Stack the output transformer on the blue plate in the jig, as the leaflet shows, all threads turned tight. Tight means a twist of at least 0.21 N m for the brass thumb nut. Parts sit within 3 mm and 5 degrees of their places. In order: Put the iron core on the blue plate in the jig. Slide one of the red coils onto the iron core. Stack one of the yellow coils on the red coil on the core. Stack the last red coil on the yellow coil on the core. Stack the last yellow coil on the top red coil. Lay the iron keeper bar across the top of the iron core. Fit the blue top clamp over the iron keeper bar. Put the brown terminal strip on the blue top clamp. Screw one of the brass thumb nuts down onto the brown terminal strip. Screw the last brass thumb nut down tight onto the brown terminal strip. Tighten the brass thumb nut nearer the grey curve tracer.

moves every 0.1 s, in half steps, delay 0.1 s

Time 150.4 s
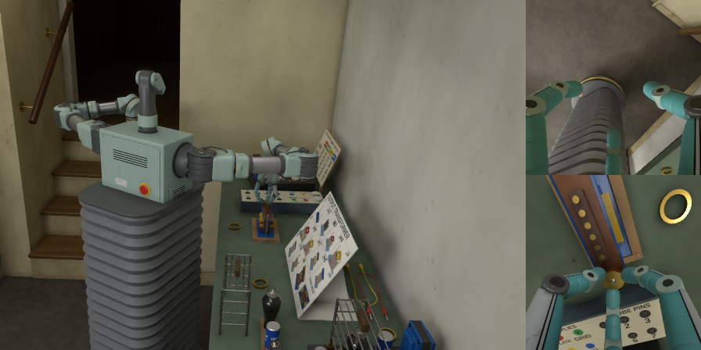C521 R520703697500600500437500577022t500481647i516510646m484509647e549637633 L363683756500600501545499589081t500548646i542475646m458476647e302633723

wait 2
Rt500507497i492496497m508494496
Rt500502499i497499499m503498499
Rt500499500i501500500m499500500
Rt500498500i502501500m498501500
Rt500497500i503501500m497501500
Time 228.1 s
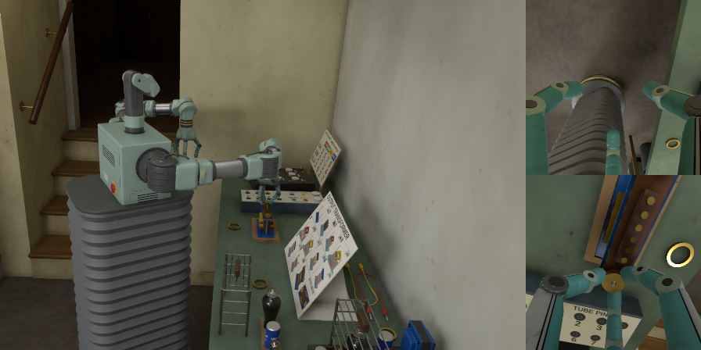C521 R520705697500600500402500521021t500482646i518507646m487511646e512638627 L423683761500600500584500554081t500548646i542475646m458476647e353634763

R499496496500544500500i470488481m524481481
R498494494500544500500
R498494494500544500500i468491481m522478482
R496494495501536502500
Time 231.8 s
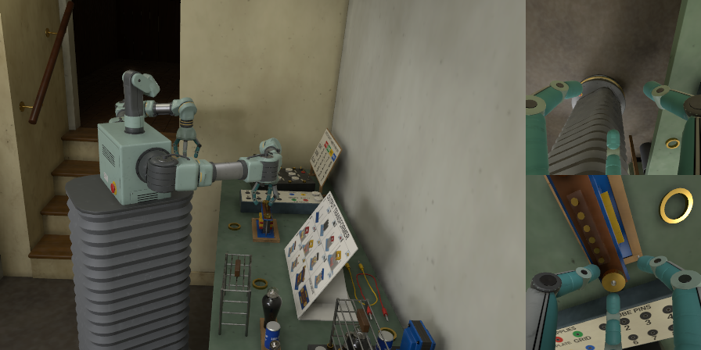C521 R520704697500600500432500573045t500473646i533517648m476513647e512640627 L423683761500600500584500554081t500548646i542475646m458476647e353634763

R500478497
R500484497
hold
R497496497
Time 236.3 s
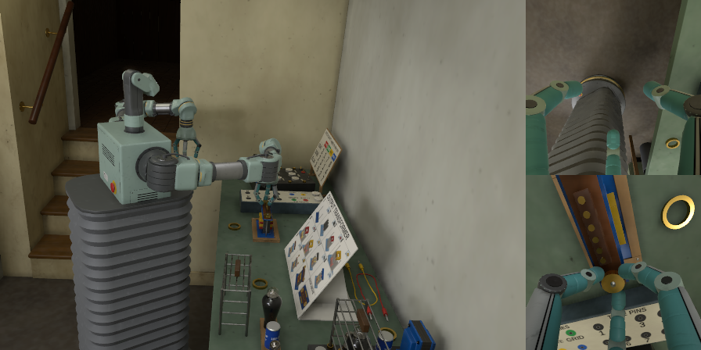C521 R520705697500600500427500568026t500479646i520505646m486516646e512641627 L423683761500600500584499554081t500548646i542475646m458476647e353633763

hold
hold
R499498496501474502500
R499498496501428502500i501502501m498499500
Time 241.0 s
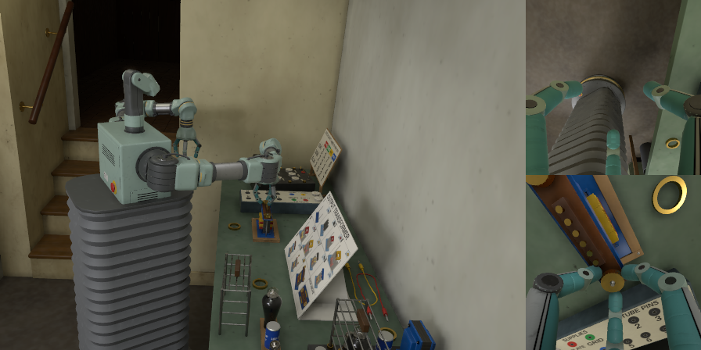C521 R520705698500600500444500583031t500475646i520508645m480515647e512641627 L423683761500600500584499554081t500548646i542475646m458476647e353633763

R499496496500380500500t500499500
R497498497500354500500t500501500i501502501m499500500
R497498497501372502500t500503501i497502502m503495500
R497496497501418502500t500503501
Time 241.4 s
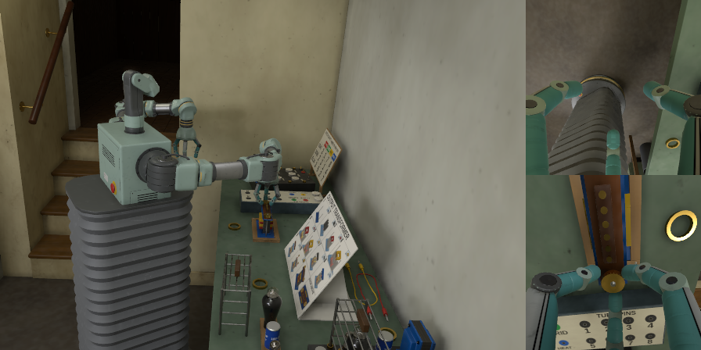C521 R520705697500600500406500533032t500475646i521509645m480514647e512639627 L423683761500600500584499554081t500548646i542475646m458476647e353634763

Rt500504501i496500501
Rt500505500i495498500m504497500
Rt500506500i495497500m504497500
Rt500505498i494496497m505497497
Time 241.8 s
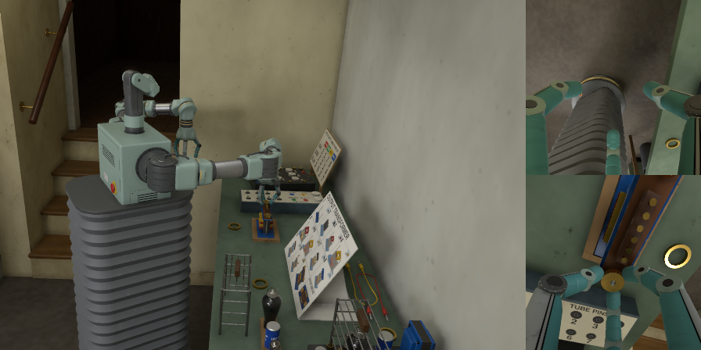C521 R520704697499600500400499509025t500478647i517510647m483510647e512638627 L423683761500600500584499554081t500548646i542475646m458476647e353634763

Rt500514493i483490490m517490490
Rt500522487i473484480m527485481
R500498497500512500500t500524486i470483478m529483479
R500496497500534500500
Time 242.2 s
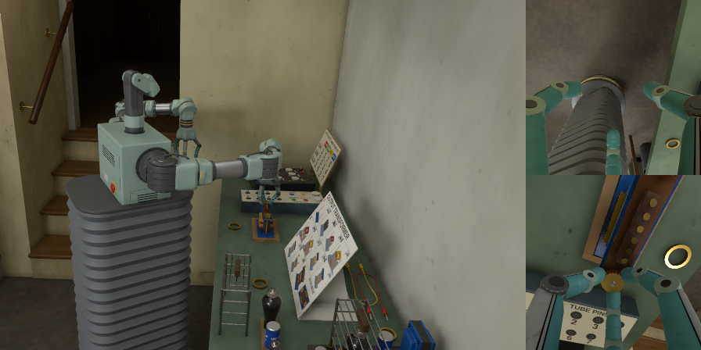C521 R520705697499600500400499510021t500481646i515509646m485509646e512638627 L423683761500600500584500554081t500548646i542475646m458476647e353634763

R497496497500550500500
R497496497502554499500
R499496496502548499500
R499496496500546500500i468487478m525480480
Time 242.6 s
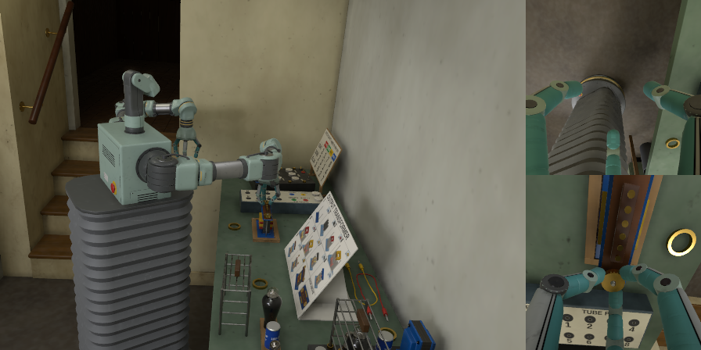C521 R520705698500600500407500536021t500481646i518506646m488512646e513639627 L423683761500600500584500554081t500548646i542475646m458476647e353634763

R498496494500544500500
R498496494500544500500i466489478m523478480
R498496494500536500500
R496496495500524500500i466490478m522477480
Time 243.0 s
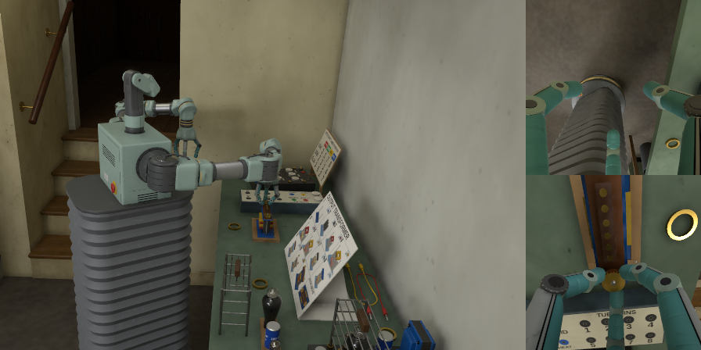C521 R520705698500600500418500557021t500481646i518506646m488512646e513640627 L423683761500600500584499554081t500548646i542475646m458476647e353634763

hold
hold
hold
R498496494500510500500i466490478m523477480
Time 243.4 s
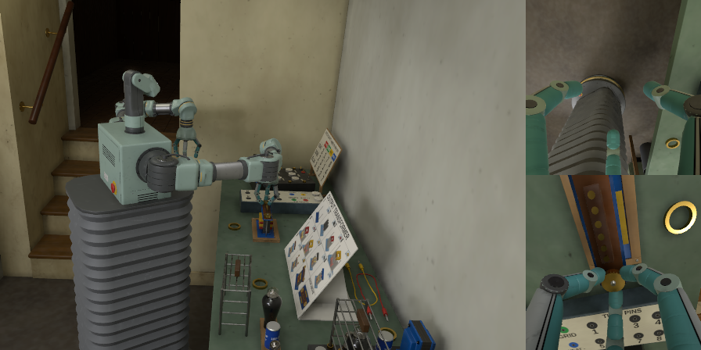C521 R520705698500600500421500561021t500481646i518507646m487511646e512641627 L423683761500600500584499554081t500548646i542475646m458476647e353634763

R498496494500520500500
R498496494500530500500
R498496494500532500500i466491478m522476480
hold
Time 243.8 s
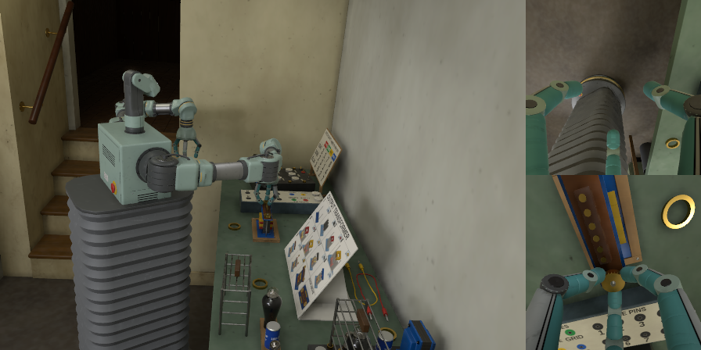C521 R520705697500600500429500571021t500481646i517508646m486510646e513641626 L423683761500600500584499554081t500548646i542475646m458476647e353634763

R497496497500512500500
hold
hold
hold
Rt500512495i482493491m513489492
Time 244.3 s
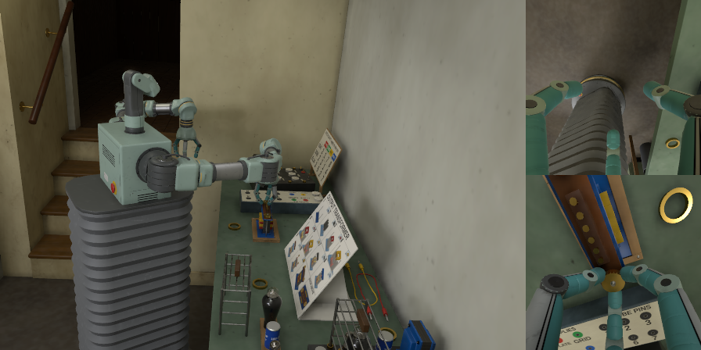C521 R520704697500600500432500574022t500480647i518507647m486512646e512641627 L423683761500600500584499554081t500548646i542475646m458476647e353634762

Rt500501500i499500500m501500500
Rt500499500i501501500m499500500
Rt500498500i502502500m497500500
Rt500497499i502502499m497501499
R499498496t500496500i504504500m494502500
Rt500495500m494501500
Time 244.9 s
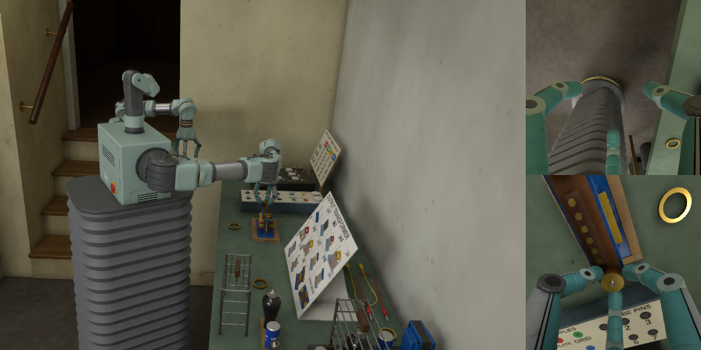C521 R520704697500600500433500574030t500476646i521510646m482513646e512641627 L423683761500600500584499554081t500548646i542475646m458476647e353634763

Rt500498500i502503500
hold
hold
R499486493t500492500i507505500m492504500
R499464490t500483500i515509500m485508500
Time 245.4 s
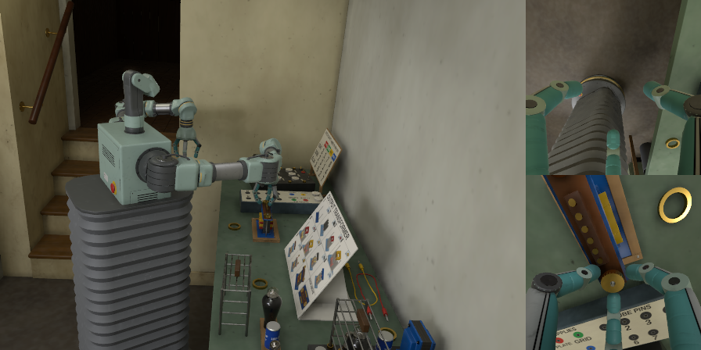C521 R520704697500600500433500574039t500472646i524513647m477514646e512641627 L423683761500600500584499554081t500548646i542475646m458476647e353634763

R503444472
R505432444m491505500
R510434409
R512440380i501501500
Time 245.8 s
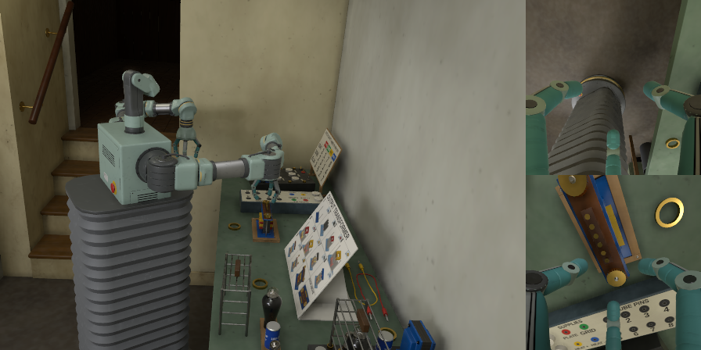C521 R521695690500600500433500574069t500457646i537521647m464521646e516635619 L423683761500600500584499554081t500548646i542475646m458476647e353634763

R515444365
R516446359e534476373
R516446359
R516448359
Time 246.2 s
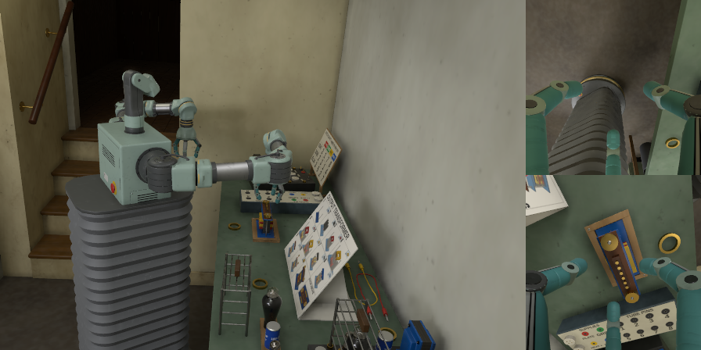C521 R523686668500600501433500574070t500457646i537521647m463521646e523630597 L424683761500600500584499554081t500548646i542475646m458476647e353633763

R516448362
R514452366
R512456383
R510466409
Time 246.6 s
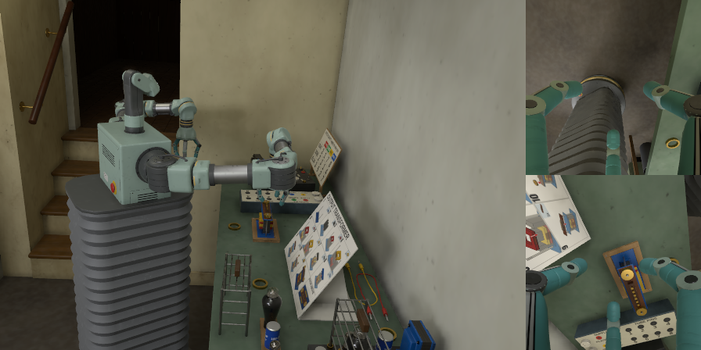C521 R526678646500600501433500574070t500457646i537521647m463521646e523626576 L423683761500600500584499554081t500548646i542475646m458476647e353633762

R507476440
R503488469
hold
hold
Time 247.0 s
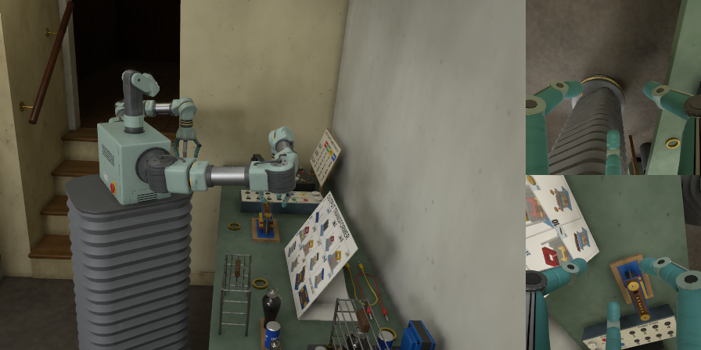C521 R527676639500600500433500574070t500457646i537521647m463521646e522624569 L423683761500600500584499554081t500548646i542475646m458476647e353633763

hold
hold
hold
hold
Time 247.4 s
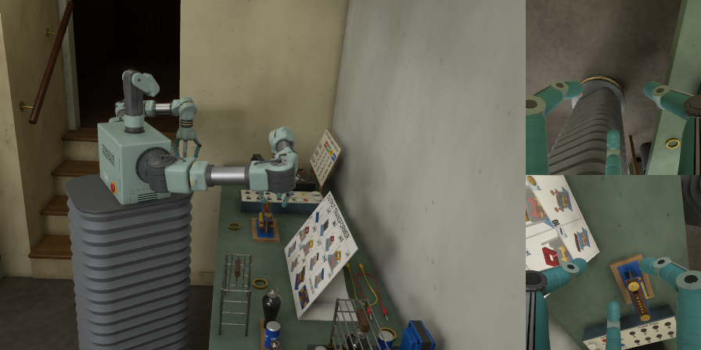C521 R527676639500600500433500574070t500457646i537521647m463521646e522624569 L423683761500600500584499554081t500548646i542475646m458476647e353633763

hold
hold
hold
hold
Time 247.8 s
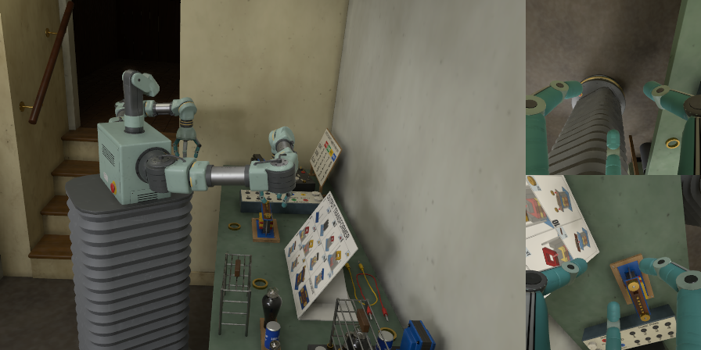C521 R527676639500600500433500574070t500457646i537521647m463521646e522624569 L423683761500600500584499554081t500548646i542475646m458476647e353633763

hold
hold
hold
hold
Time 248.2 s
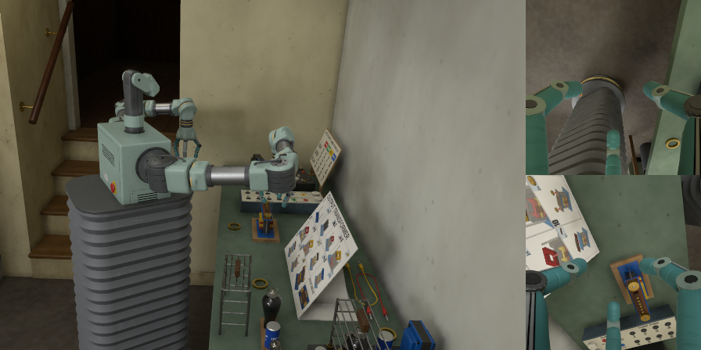C521 R527676639500600500433500574070t500457646i537521647m463521646e522624569 L423683761500600500584499554081t500548646i542475646m458476647e353633763

done
